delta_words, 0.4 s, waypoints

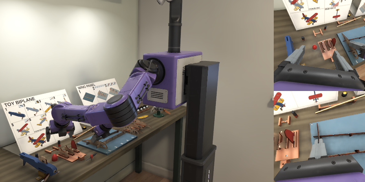R -236 582 1301, -53 77 36, 56 0 83, 2. L -367 481 1114, -30 76 57, 89 0 46, 94. Base. Camera 628, 0 22 97, 100 -1 0

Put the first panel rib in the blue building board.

R down 1 tipaway 0 open 18 L away 1
